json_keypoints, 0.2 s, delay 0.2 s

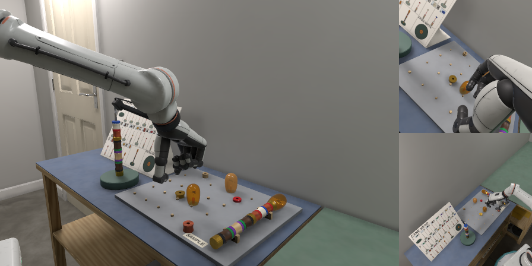R 559 -52 125, -7 10 -99, 89 45 -1, 23, tips 24 36 155, 24 98 157, 9 61 105, -14 57 94, -30 55 84. Base. Camera 220 -689 429, 54 80 -24, 83 -56 0
{"arm": {"points": [566.7, -63.8, 244.2, 539.6, -61.4, 125.4, 577.6, -42.0, 124.8], "thumb": [23.9, 35.7, 154.8], "index": [23.6, 97.8, 156.8], "middle": [8.7, 61.4, 105.3], "ring": [-13.9, 57.4, 93.6], "little": [-30.0, 55.4, 84.4]}, "base": [0.0, 0.0, 0.000]}

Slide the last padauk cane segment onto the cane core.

{"arm": {"points": [565.2, -147.4, 195.6, 539.3, -142.8, 76.6, 579.3, -127.5, 76.1], "thumb": [23.8, 35.8, 154.8], "index": [23.7, 97.3, 156.7], "middle": [8.7, 61.5, 105.5], "ring": [-14.0, 57.3, 93.6], "little": [-30.2, 55.8, 84.1]}, "base": [0.0, -0.1, 0.000]}
